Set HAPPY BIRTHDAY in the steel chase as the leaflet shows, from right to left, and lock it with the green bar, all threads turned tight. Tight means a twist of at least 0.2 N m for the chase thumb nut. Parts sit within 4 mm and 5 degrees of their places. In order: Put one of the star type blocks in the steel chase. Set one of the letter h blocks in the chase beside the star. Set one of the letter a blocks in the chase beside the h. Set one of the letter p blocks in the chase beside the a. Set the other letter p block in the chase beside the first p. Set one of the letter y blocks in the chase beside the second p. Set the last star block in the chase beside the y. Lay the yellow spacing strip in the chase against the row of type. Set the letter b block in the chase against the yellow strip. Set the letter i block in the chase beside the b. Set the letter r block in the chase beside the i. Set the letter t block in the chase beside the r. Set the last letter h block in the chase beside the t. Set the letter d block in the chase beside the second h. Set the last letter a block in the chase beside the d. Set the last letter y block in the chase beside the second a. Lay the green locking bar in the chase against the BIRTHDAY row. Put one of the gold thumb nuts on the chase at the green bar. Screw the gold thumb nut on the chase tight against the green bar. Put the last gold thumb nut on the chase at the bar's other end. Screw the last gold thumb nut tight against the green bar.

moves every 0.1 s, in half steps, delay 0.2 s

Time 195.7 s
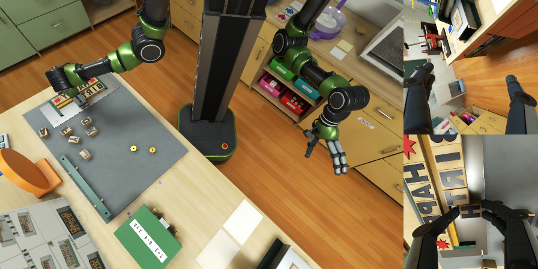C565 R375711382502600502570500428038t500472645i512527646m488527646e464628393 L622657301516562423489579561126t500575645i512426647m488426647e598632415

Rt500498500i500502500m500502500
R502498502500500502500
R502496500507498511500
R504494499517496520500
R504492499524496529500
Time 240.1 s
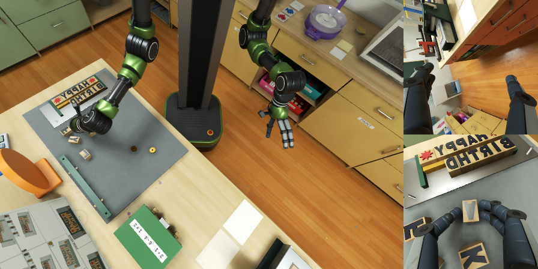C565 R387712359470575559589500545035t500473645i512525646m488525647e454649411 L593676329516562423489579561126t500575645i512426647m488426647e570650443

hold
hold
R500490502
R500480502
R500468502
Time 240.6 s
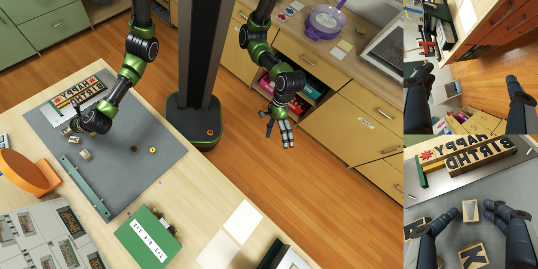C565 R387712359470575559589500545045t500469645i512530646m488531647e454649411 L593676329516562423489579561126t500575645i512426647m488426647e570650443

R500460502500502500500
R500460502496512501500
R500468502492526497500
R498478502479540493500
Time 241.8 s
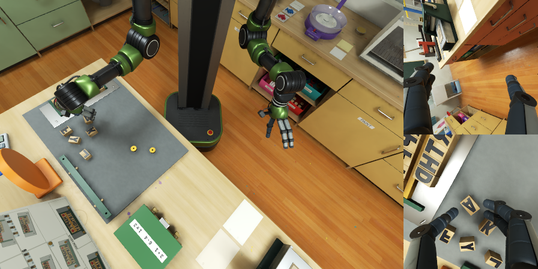C565 R387703360502599514598501483045t500468645i512531646m488531647e454650418 L593676329516562423489579561126t500575645i512426647m488426647e570650443

R500498502479592511500
R500498502477592513500
R502498504472590518500
R503496508462588519500
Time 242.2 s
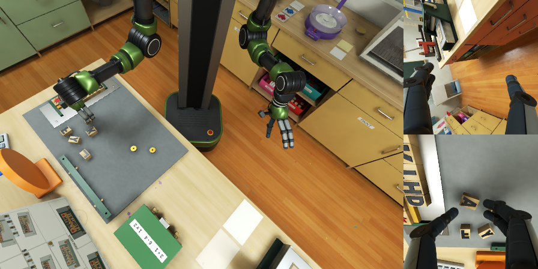C565 R387703360498600497580500440045t500468645i512531646m488531647e455650420 L593676329516562423489579561126t500575645i512426647m488426647e570650443

R505494507456586520500
R503492506453586514500
R503492506452586506500
R501490504453586498500
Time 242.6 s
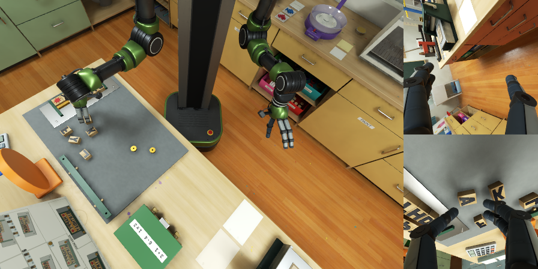C565 R387703360479596479533487407045t500468645i512531646m488531647e457651423 L593676329516562423489579561126t500575645i512426647m488426647e570650443

R501490504454586490500
R501490504458586483500
R501492504459586477500
R501492504460586471500
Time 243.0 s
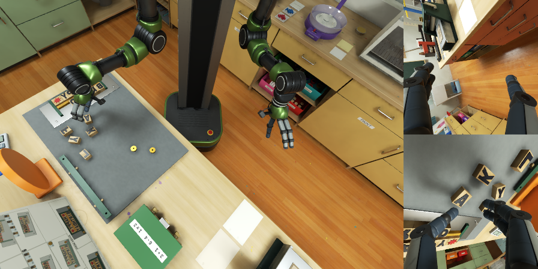C565 R387701360466588468484461409045t500468645i512531646m488531647e459651427 L593676329516562423489579561126t500575645i512426647m488426647e570650443

R498496502462586469500
R498498502463584466500
R498502502465584466500
R500502502469586464500
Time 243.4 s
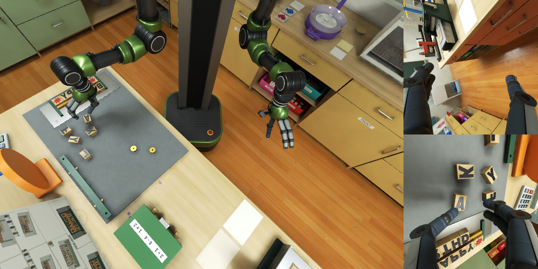C565 R387700360463587466436450442045t500468645i512531646m488531647e459651427 L593676329516562423489579561126t500575645i512426647m488426647e570650443

R501504504473586459500
R500506502478586456500
R498506502484586456500
R498506500494586454500
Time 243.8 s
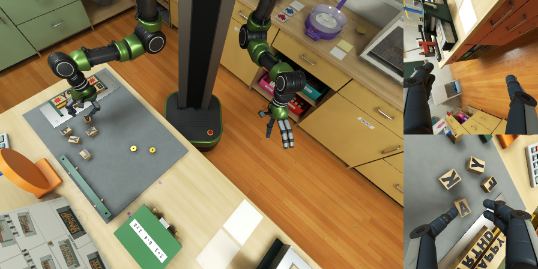C565 R387701360466589469408462492045t500468645i512531646m488531647e459651427 L593676329516562423489579561126t500575645i512426647m488426647e570650443

R496504501502584451500
R496502499510584452500
R498500500516582454500
R498498500519582459500
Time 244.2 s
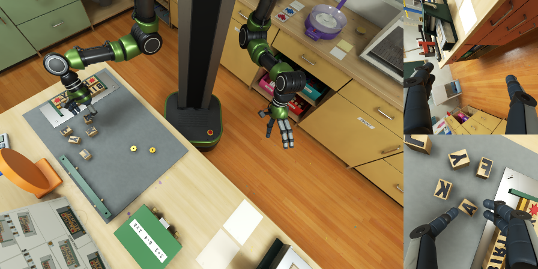C565 R387702360479596481410488541045t500468645i512531646m488531647e456651425 L593676329516562423489579561126t500575645i512426647m488426647e570650443

R498498500518578467500
R500498502511566478500
R500496502505552489500
R502496502501532496500
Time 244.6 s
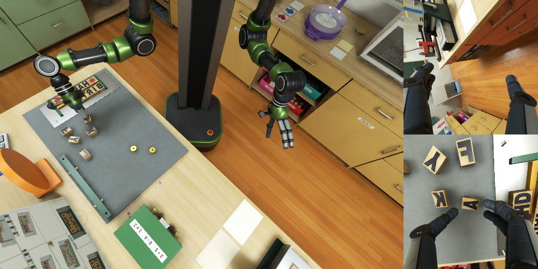C565 R387703360497600498438500578045t500468645i512531646m488531647e450650422 L593676329516562423489579561126t500575645i512426647m488426647e570650443

R502498502500516500500
hold
R500500502
hold
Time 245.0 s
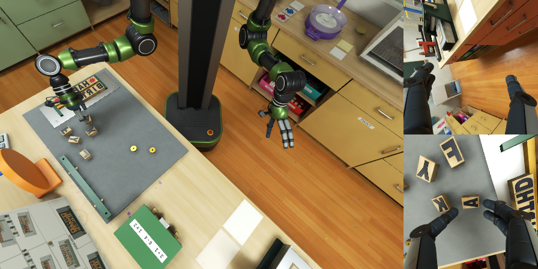C565 R387702360500600500454500589045t500468645i512531646m488531647e451650423 L593676329516562423489579561126t500575645i512426647m488426647e570650443

R500500502
R500510502
R502522502
R502532502
R502536502
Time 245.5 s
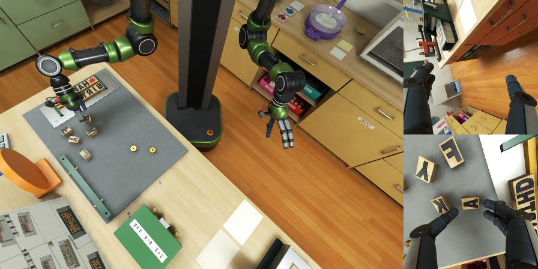C565 R387703360500600500454500589045t500468645i512531646m488531647e451650423 L593676329516562423489579561126t500575645i512426647m488426647e570650443

R500534502
R500530502
R500522502
R500514502
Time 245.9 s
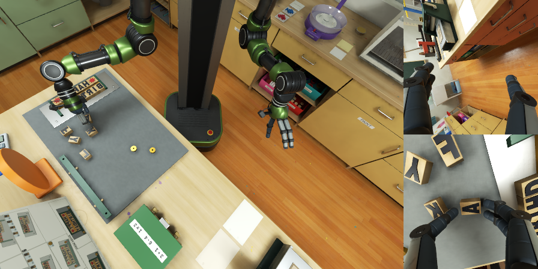C565 R387710360500600500454500589045t500468645i512531646m488531647e451650423 L593676329516562423489579561126t500575645i512426647m488426647e570650443

R500508502
hold
hold
hold
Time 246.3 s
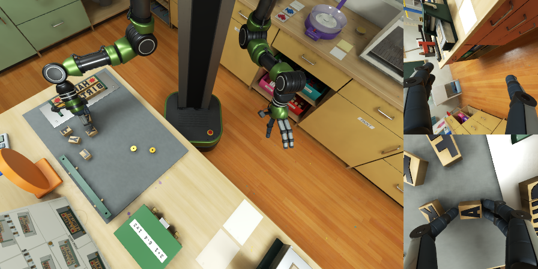C565 R387713360500600500454500589045t500468645i512531646m488531647e451650423 L593676329516562423489579561126t500575645i512426647m488426647e570650443

Rt500503500i500496500m500495499
Rt500504500i500495500m500495499
Rt500504500m500495500
Rt500504500i500495500m500496500
Rt500499500i500500501m500500501
Rt500503499i500498499m500498499
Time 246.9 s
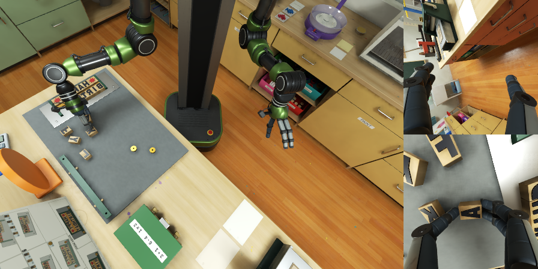C565 R387713360500600500454500589038t500472645i512526647m488526647e451650423 L593676329516562423489579561126t500575645i512426647m488426647e570650443

Rt500508498i500494498m500495498
Rt500511498i500492498m500492498
R502496500
R502488502i500492498m500492498
R502478502t500509497i500491498
R500466502
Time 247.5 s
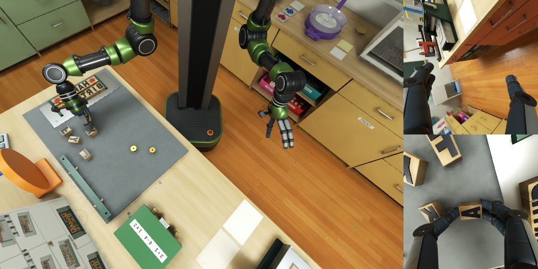C565 R387712360500600500454500589035t500474645i512526646m488526646e451650423 L593676329516562423489579561126t500575645i512426647m488426647e570650443

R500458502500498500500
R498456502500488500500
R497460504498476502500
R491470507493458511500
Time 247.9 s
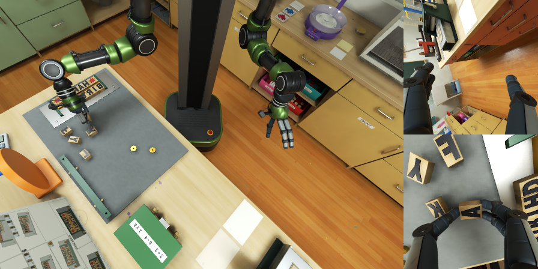C565 R387707360499600500453500588035t500473645i512526646m488526646e451650423 L593676329516562423489579561126t500575645i512426647m488426647e570650443

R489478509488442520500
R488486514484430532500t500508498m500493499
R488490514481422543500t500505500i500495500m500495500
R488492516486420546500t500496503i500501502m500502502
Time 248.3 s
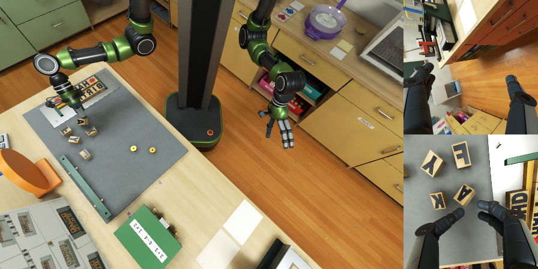C565 R385702361493600494432499573020t500481642i512518645m488519644e450650422 L593676329516562423489579561126t500575645i512426647m488426647e570650443

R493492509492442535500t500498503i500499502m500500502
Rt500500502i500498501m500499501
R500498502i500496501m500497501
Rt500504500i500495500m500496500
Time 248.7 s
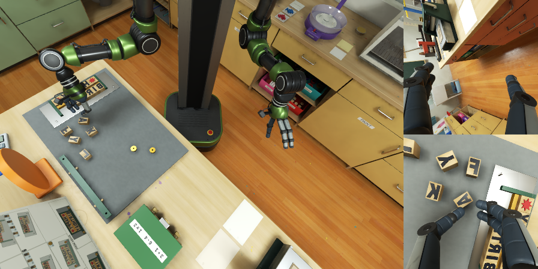C565 R383701363475595479410485540020t500481645i512517646m488518646e454651425 L593676329516562423489579561126t500575645i512426647m488426647e570650443

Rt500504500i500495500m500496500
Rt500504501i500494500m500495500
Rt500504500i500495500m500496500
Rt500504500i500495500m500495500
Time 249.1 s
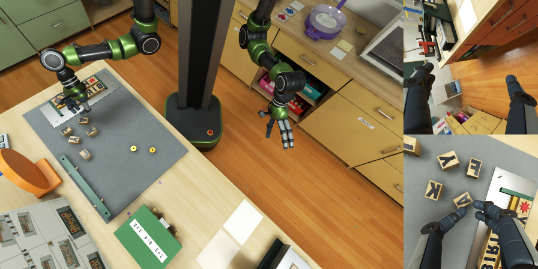C565 R382701363474594479409484539011t500485645i512512647m488514646e455651425 L593676329516562423489579561126t500575645i512426647m488426647e570650443

Rt500505500i500495500m500495500
Rt500498500i500504500m500502500
R500482502t500488500i500515500m500512500
R500462502t500479500i500521500m500519500
